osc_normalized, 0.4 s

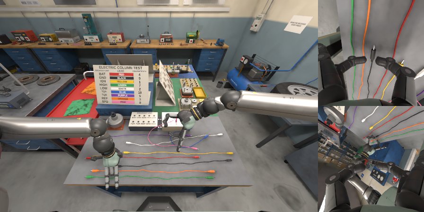R 429 -38 239, -17 81 -55, -71 -49 -51, 22, tips 0 -21 129, 23 103 129, 0 19 130, -23 102 130. L 332 236 25, -11 -2 -99, 99 7 -11, 18, tips 0 19 129, 23 -100 131, 0 -17 130, -23 -100 131. Base. Head 0 44. Camera 137 0 689, 72 0 -70, 0 -100 0

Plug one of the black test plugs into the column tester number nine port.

[0.000, 0.000, 0.000, 0.000, 0.000, 0.000, 0.65, 0.000, 0.000, 0.000, 0.000, 0.000, 0.000, 0.000, 0.000, 0.000, 0.000, 0.000, 0.000, 0.017, 0.034, -0.102, 0.000, 0.002, -0.038, 0.71, 0.000, 0.000, 0.000, 0.000, 0.000, 0.000, 0.000, 0.000, 0.000, 0.000, 0.000, 0.000, 0.000, 0.000, 0.000, 0.000, 0.000]
